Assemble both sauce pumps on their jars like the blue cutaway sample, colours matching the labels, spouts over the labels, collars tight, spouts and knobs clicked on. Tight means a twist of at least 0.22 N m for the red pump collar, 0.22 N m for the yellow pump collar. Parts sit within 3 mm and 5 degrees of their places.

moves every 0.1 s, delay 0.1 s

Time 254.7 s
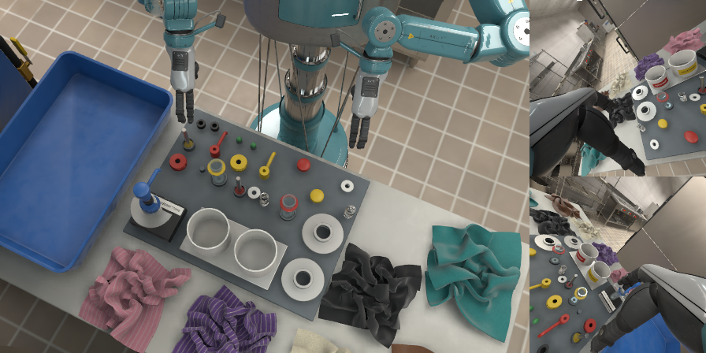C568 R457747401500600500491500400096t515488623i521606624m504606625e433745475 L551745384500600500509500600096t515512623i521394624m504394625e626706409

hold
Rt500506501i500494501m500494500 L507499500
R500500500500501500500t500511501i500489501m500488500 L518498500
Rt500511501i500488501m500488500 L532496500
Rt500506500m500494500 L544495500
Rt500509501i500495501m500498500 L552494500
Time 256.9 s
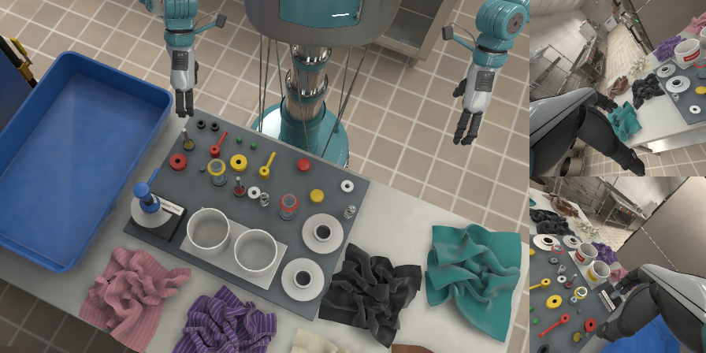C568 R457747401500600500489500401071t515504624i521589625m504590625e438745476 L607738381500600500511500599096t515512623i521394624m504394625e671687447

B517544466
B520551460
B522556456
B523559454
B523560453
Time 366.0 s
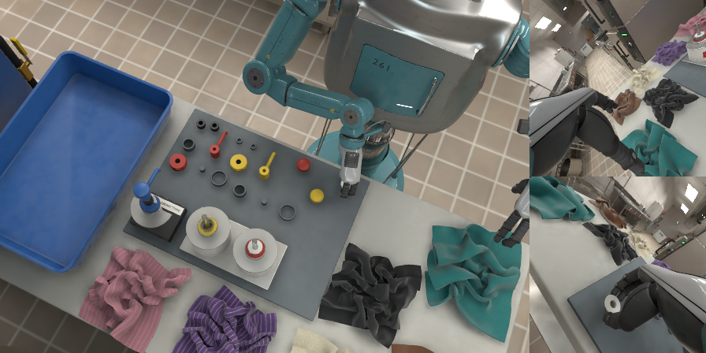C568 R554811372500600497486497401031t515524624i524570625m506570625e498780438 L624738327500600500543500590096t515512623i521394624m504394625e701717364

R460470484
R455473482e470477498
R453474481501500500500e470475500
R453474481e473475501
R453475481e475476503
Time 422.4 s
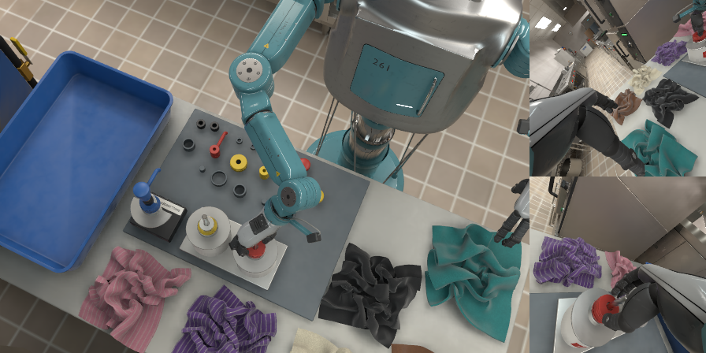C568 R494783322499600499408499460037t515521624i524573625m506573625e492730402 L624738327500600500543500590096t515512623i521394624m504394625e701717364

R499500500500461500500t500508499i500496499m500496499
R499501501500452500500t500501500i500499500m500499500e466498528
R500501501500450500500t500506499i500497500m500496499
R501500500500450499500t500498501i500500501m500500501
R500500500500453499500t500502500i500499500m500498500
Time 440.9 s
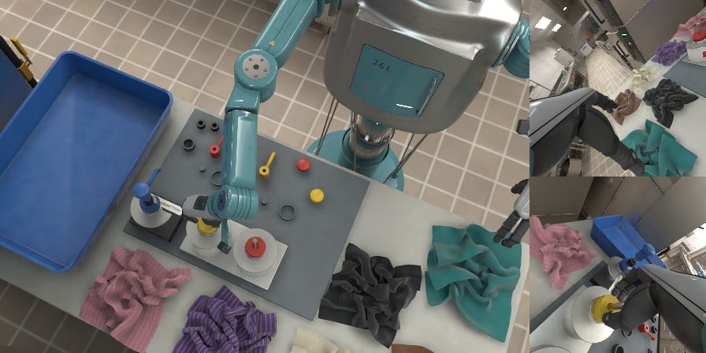C568 R464781337508600500407507536033t516523624i523570625m506572625e493724400 L623738327500600500543500590096t515512623i521394624m504394625e701717364

Rt499498500i501502500
Ri501503500
Rm500501500
hold
R500500500500490500500t500502500m500498499
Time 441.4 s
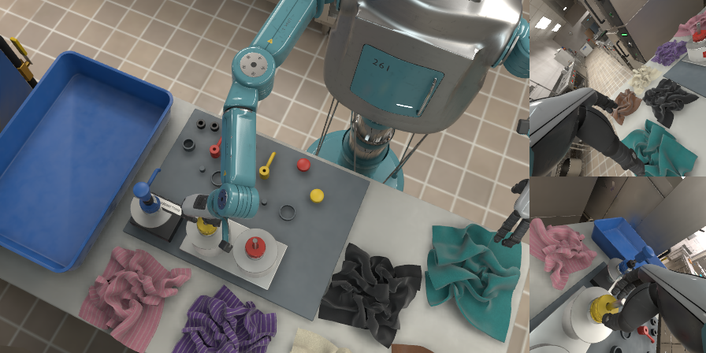C568 R464781337508600500407507536037t515521624i524572625m506573626e493723400 L624738327500600500543500590096t515512623i521394624m504394625e701717364

R500500499500473500500t500506499i500498500m500496499
R499500500500461500500t500501500i500501501m500499500e462492530
R500500500500452499500t500504499i500499500m500498499
R501500500500446499500t500498500i500499500m500501500
R501500500500443499500
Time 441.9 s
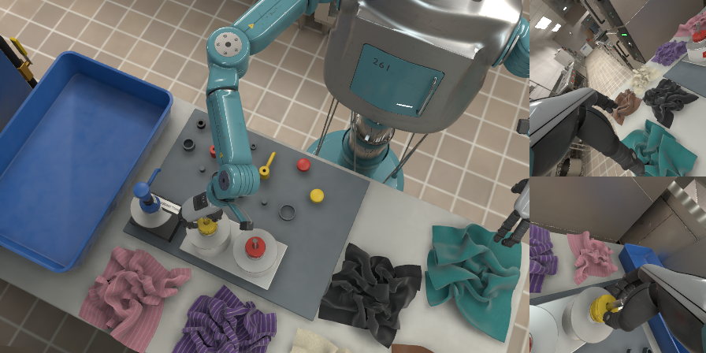C568 R464781336506600506406507466031t516525624i524572625m506570624e476721415 L624738327500600500543500590096t515512623i521394624m504394625e701717364

R500501500500443499500m500501501e474498536
R500500500499445499500t500499501
R500499500499448499500
R500500500499452500500
R499500499499454500500
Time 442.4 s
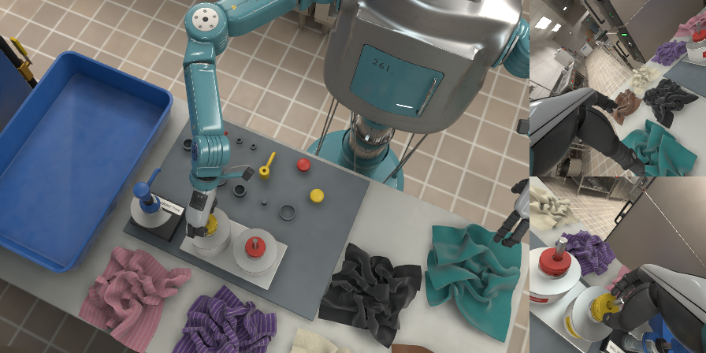C568 R464781337499600508475507403034t515523625i524571625m506571625e467722428 L624738327500600500543500590096t515512623i521394624m504394625e701717363

R499500499500455499500
R500500500500455499500
R500501500500455500500
R501504500500467500500
R501511500499489500500
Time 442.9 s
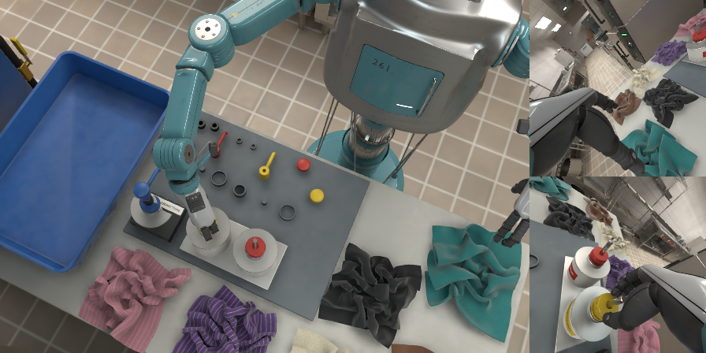C568 R464781336495600505548507412033t515523625i524571625m506571625e472728422 L624738327500600500543500590096t515512623i521394624m504394625e701717363

R500513500500513501500e495501509
R498508501501531501500e489494518
R498507502501540500500e488489518
R498507501500542500500
R498507501500543500500
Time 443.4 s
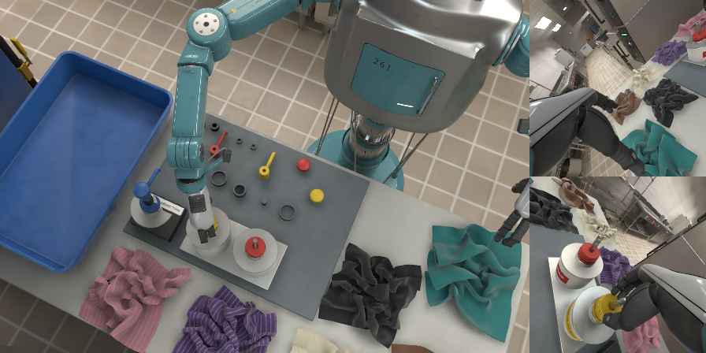C568 R464783336497600507500507400035t514522625i524571625m506572625e468724428 L624739327500600500543500590096t515512623i521394624m504394625e701717364

R499507502501544500500e501505499
R499506502501550500500i499499501m500499500e506511491
R499506501500556500500
R499506501500558501500t502501499m500498499
R499506501500558501500
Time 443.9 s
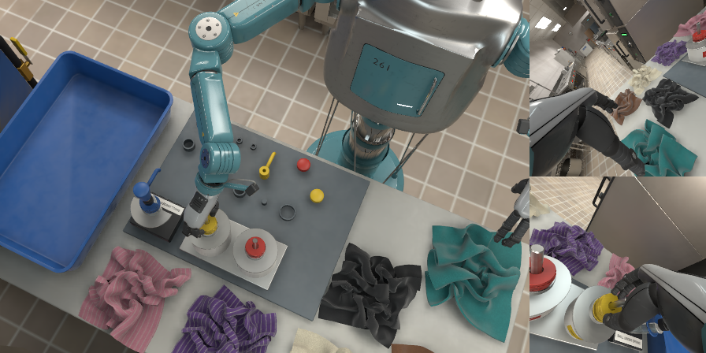C568 R464783336505600506421508439036t514522624i524572626m506572625e472726421 L624738327500600500543500590096t515512623i521394624m504394625e701717364

R499505501500558501500t502502499
R500505501501556501500i500497499m500498500e538501460
R501505501501546501500i500495499m500499500e537498464
R501504501500535501500t501507500i500493499m500498500
R501504500500530501500t501511499i499492498m500496499
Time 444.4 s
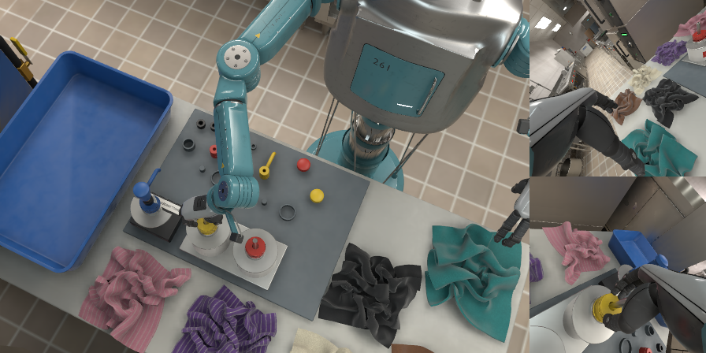C568 R464783337509600501403508521035t514521624i524571626m506572625e488726404 L624739327500600500543500590096t515512623i521394624m504394625e701717363

R501504500500527501500
R502504500501516501500t502509498
R502504500501506501500t502506499i499494499m500497500
Rt502505499i499495499
Rt502504500m500498500
